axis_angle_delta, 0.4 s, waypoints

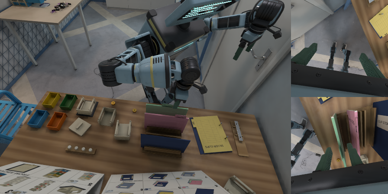R 441 -329 999, -6 -6 -100, 71 -71 0, 40. L 475 99 1115, 0 0 -100, 0 -100 0, 110. Base. Camera 696 -721 1583, -49 40 -78, 62 79 2

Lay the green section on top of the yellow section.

right position: -0.2 -0.1 -6.1; rotation: 0.28 0.41 -0.87 0.1; gripper: 2.8
base: 0.0 0.0 0.0
